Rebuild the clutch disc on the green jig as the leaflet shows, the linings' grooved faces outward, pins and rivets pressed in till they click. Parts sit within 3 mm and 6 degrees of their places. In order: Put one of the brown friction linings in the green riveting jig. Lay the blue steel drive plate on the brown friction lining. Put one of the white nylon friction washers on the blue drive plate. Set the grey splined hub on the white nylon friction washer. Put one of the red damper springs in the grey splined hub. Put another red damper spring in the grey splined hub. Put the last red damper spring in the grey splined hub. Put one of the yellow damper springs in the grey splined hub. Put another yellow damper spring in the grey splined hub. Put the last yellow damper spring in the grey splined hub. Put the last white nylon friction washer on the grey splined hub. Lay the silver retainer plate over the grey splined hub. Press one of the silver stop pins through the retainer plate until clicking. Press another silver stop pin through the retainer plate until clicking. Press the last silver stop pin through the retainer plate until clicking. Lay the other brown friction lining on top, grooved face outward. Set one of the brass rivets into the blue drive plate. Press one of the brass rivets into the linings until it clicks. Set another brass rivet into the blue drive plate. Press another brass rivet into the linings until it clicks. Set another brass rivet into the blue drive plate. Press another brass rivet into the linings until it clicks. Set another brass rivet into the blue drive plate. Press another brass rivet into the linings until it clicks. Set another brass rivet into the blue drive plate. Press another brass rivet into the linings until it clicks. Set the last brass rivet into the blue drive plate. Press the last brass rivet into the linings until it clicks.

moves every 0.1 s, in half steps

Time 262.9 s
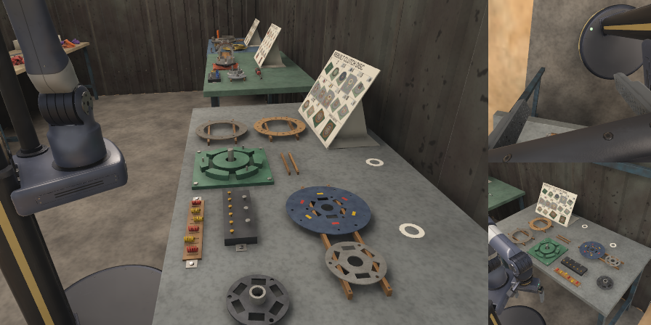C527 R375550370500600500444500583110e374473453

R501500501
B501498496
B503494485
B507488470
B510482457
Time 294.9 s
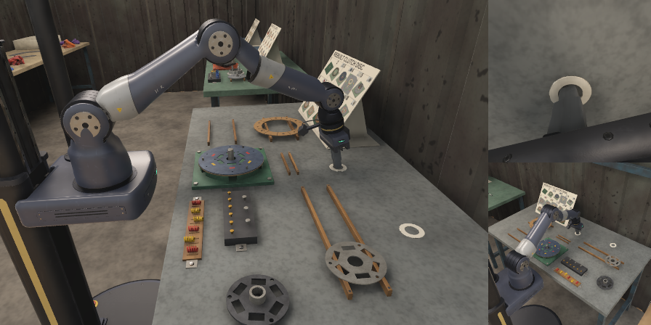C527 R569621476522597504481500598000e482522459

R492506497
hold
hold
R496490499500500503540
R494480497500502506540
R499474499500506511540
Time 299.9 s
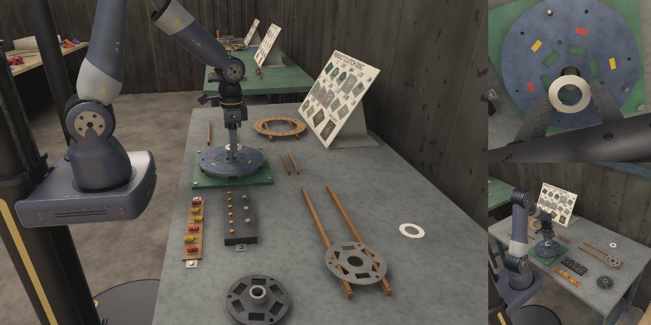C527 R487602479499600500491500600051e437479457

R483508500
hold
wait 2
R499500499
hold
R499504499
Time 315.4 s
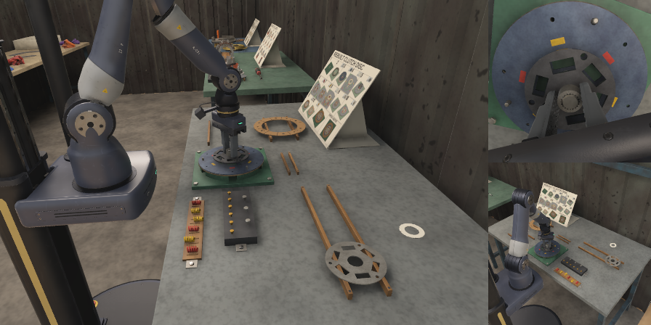C527 R486608480500600500437500577029e440481459

hold
R501502499
R501502496
hold
R500502497
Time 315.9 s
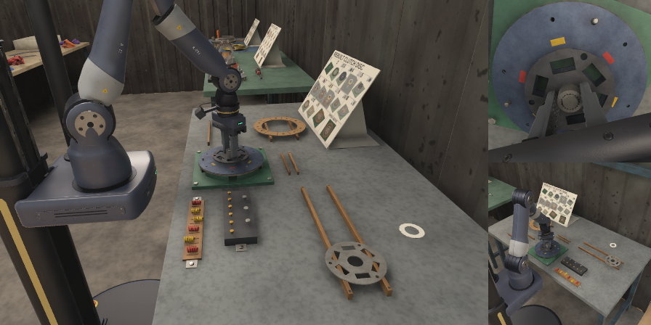C527 R486608480500600500437500577029e440481459

hold
R497504497
hold
R497502500
R499502501
hold
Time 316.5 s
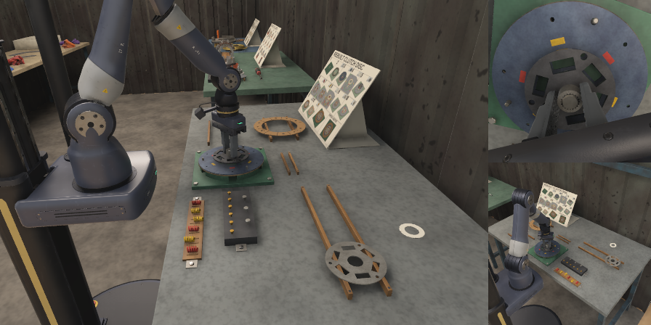C527 R486608480501600500437500577029e440481459

R499504501
R500504503
R503504503
R504502501
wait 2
R506502500
R507502499
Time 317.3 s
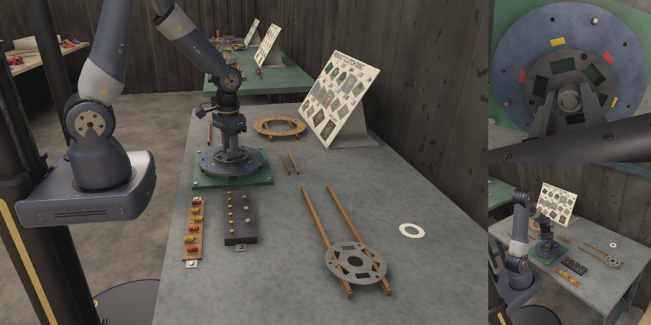C527 R486608480500600500437500577029e440481459

R506502497
R504502496
hold
R504504493
R503502494
R500502494
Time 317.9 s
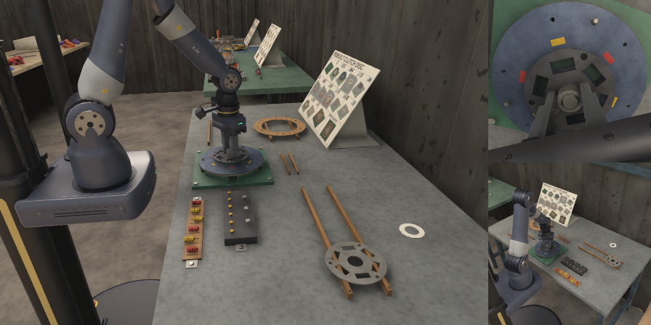C527 R486608479500600501437499577029e440481459

R499502496
R497502497
R496504499
R494504500
hold
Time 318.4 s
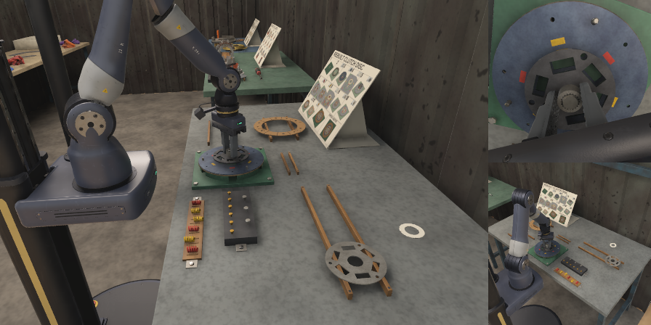C527 R486608480501600500437501577029e440480459

hold
R496502501
hold
R496504501
R497504503
R497504506
R499504507
R500504508
R501502507
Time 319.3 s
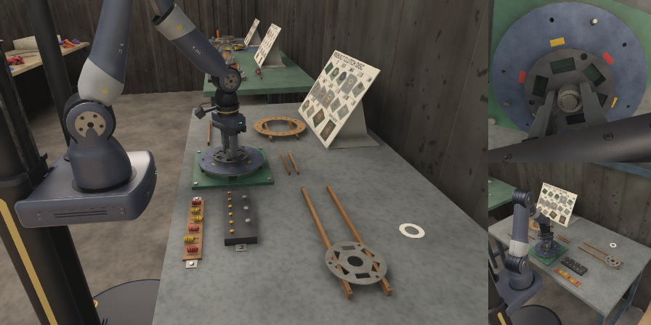C527 R486608480500600500437500578029e440481460

R503502503
R503502500
R503502500500500500500
R501500499
R500498497
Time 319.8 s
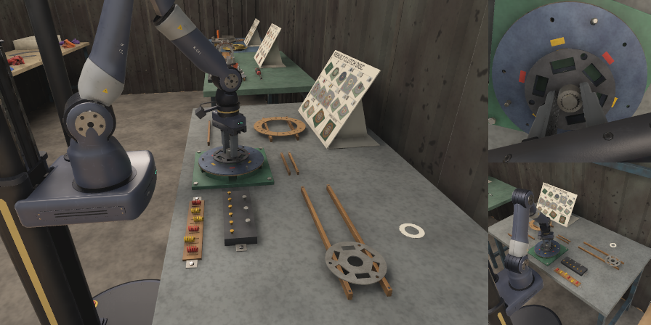C527 R486608480499600499437500577029e440481459

R499496496500502497500
R497498497
R497500497500500500500
R499504499
R499504499
hold
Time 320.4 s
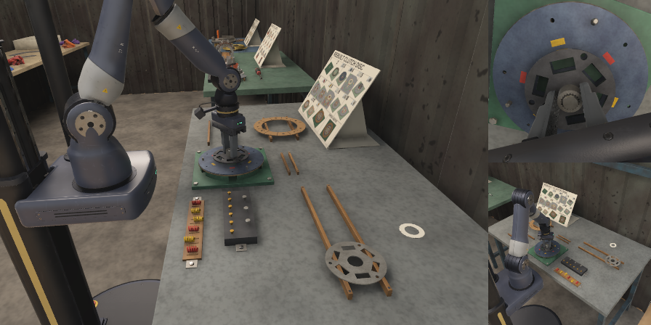C527 R486608479501600499437501578029e440481459

R500504497
R503504497
hold
R503504494
R506502494
R506502492
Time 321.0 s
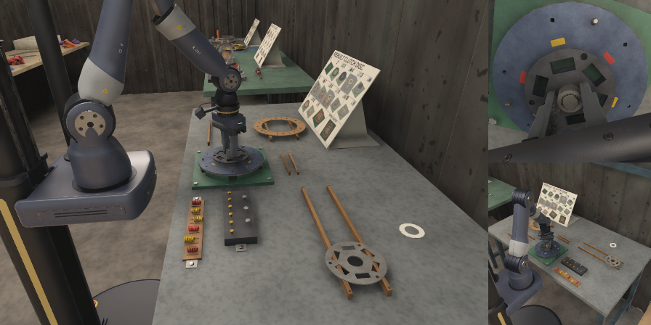C527 R486608479500600500437500578029e440481459

R507502490
R504504490
R500504494500500500500
R499502496
hold
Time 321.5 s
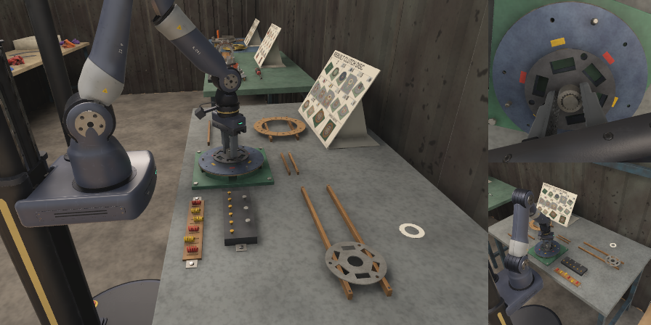C527 R486608479500600500437500578029e440481459

hold
R500500492
R500496489
R499496487
R499498487
R497502489
R497504489
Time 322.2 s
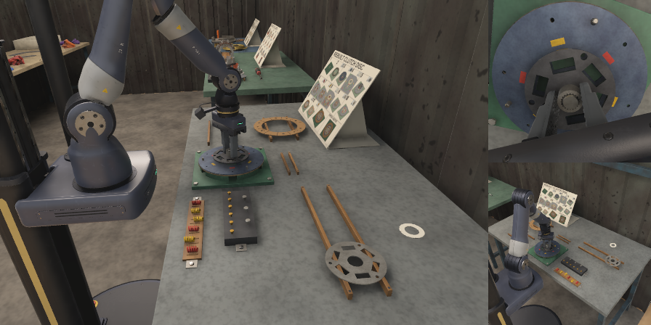C527 R486608479500600501437499578029e440480459

R497506489499500501500
R497506491
R497506497
R496504501
R496504504
R497504506
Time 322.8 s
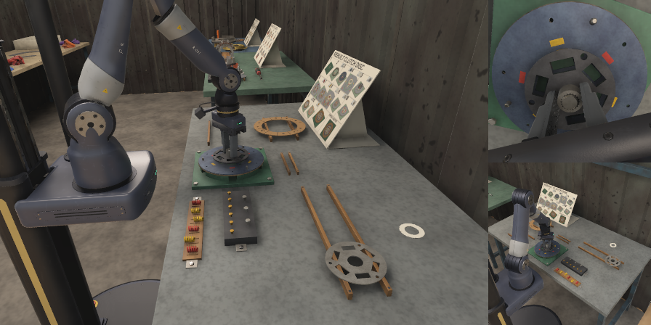C527 R486608480500600500437500578029e440481459

hold
hold
R499502501501502501500
R497502500
R497504503
R494504506
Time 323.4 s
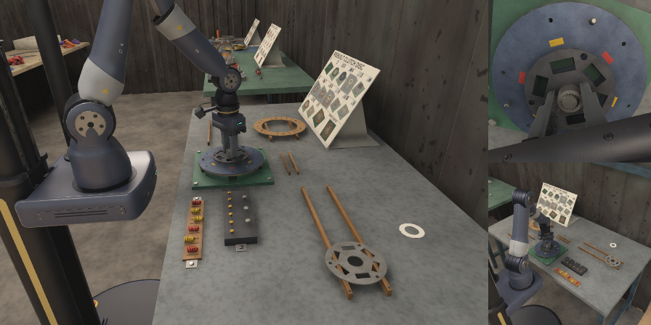C527 R486608480500600500438500578029e440481459

R496502507
hold
R497502506
R499498501
R499496499
R499496496
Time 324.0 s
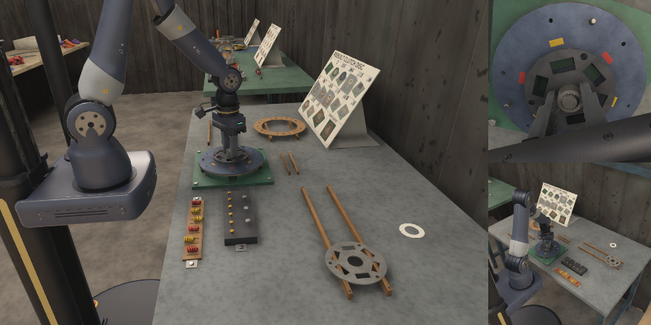C527 R486608480499600500438500578029e440481459

R500500494
R500502497
R500504497
hold
R499504499
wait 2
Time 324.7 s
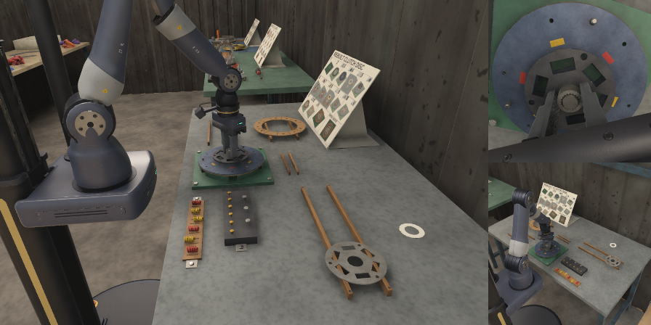C527 R486608479500600500438500578029e440481459

hold
R500502497
R500502497500502500500
R500502497500504500500
R501504499500498500500
R500504497500494500500
R500502497500494500500
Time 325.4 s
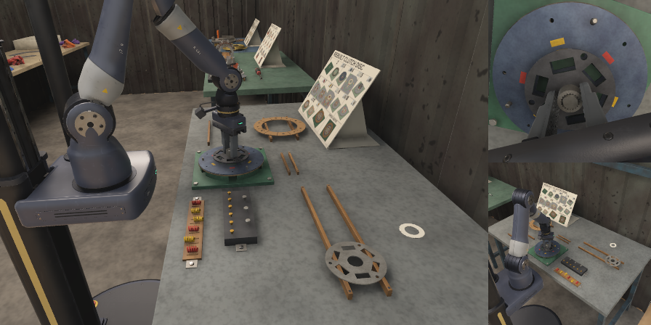C527 R486608479499600500437500578029e440481459

R501502499500500500500
R503504497500506500500
R501504496
R500502497
R501502496501496501500
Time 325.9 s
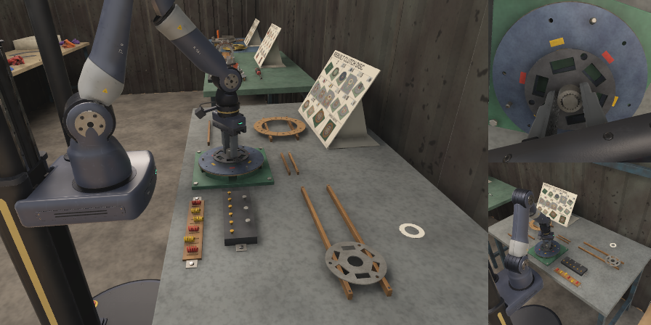C527 R486608479500600500439500579029e440481459

R501504496501494501500
R500502494500498500500
R500498497500502497500
R499500499
R499502499500500500500
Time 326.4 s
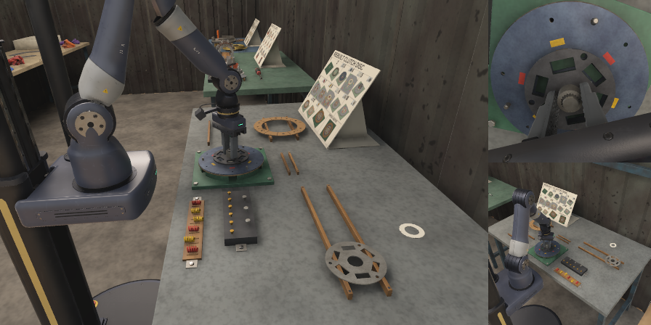C527 R486609479500600501438499578029e441481459

R500504497
R500502497
R499502499
R499504499
R499504499
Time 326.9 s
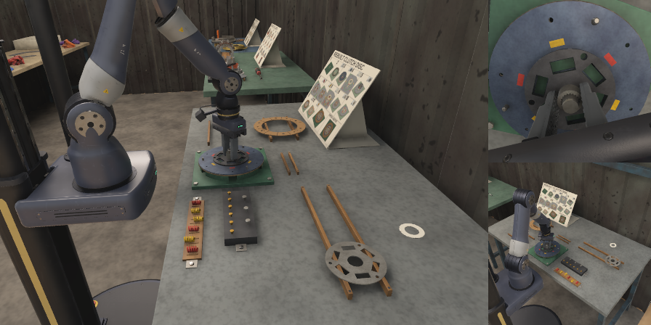C527 R486610479499600500437499578029e442481460

hold
R499506499
R499504499
hold
R499504499499502501500
hold
R499498499500500500500
hold
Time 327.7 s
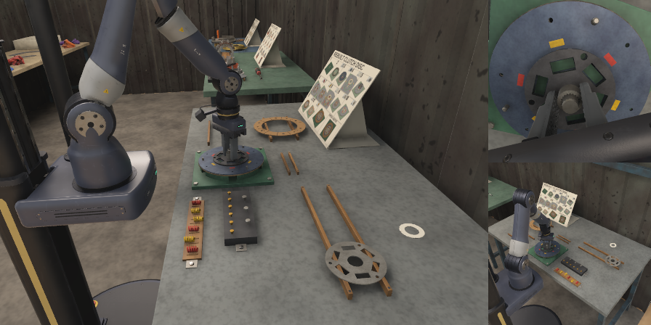C527 R486610479499600500438500578029e441482460

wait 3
R500500500500500500510
R500500500500500500507
hold
R500500497
R500496497
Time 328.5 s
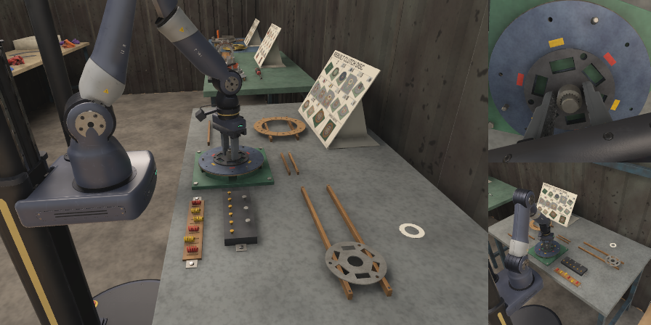C527 R486610480499600499438500578036e442482460

R499482499
R497468494501498499500
R490458479501490499500
R483460463500480500500
R478476449500472500500
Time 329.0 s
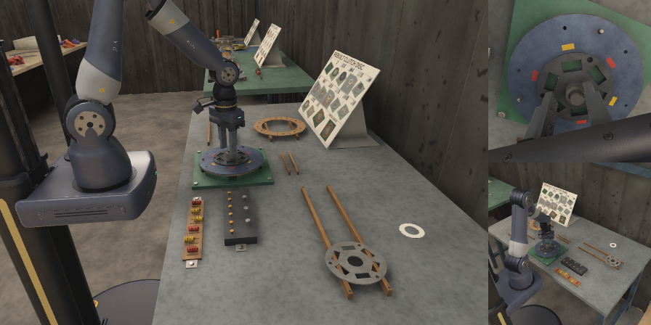C527 R485603477500600500433500575036e434477455

R475492440500468500500
R473500436500466500500
R475500435500464500500
R475500435500464500500
R473500436500464500500
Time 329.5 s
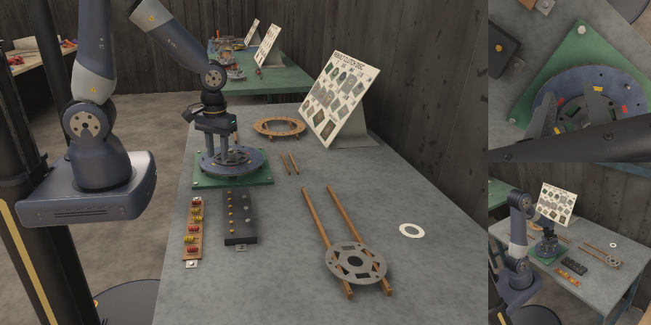C527 R477601458500600501412500547036e427474448

R473500436499464501500
R473500436497464500500
R473500436499466499500
R475500438500466500500
R475500438500466500500
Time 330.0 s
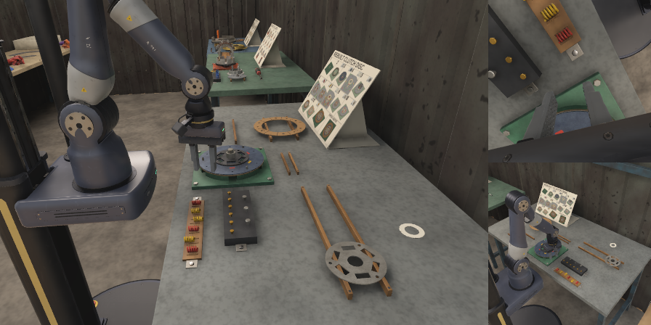C527 R471601443500600501402500519036e422473442

R476506439499466499500
R479526445499470499500
R483544457499476501500
R492546477499486501500
R497536491
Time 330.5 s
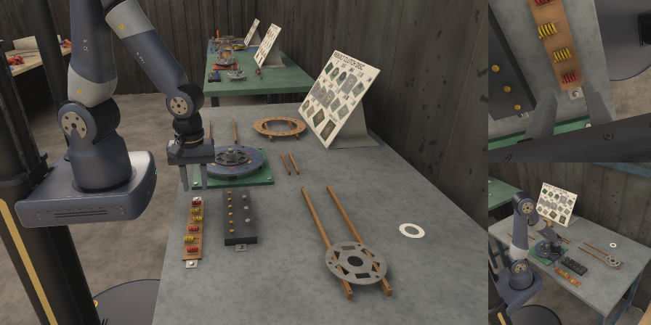C527 R465609428500600501400500491036e428475437

R499520499
hold
hold
R500500500
R499508499
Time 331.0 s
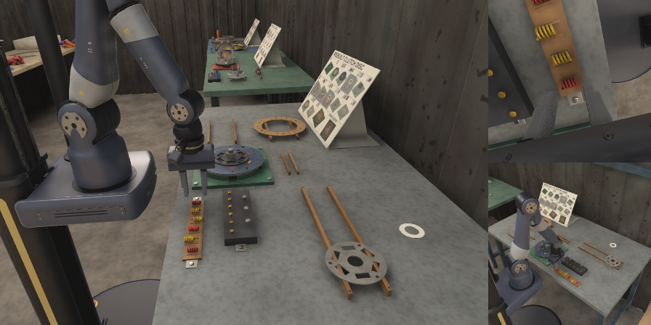C527 R465612428500600501400500491036e431476436

R499518499
R499522499
R500520500
R500512500
hold
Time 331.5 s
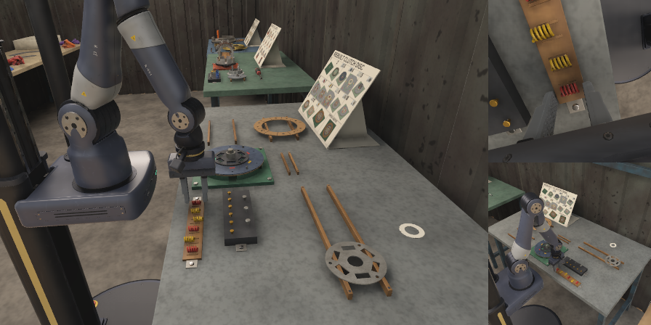C527 R465617428500600501400500491036e437478434

hold
R499500499499500499484
hold
hold
hold
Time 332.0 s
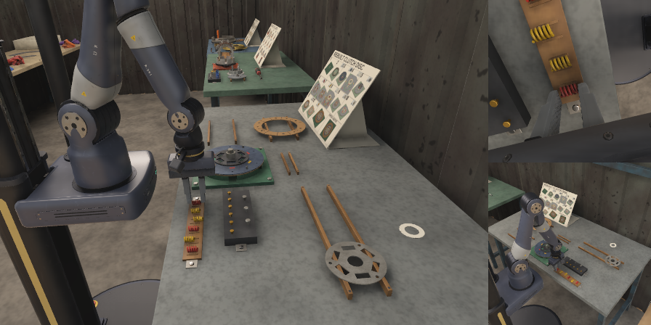C527 R465617428500600500400500491024e437478435

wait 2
R500484500
R500464500
R500438503500502500500
R503424509501506501500
R514436528501516501500
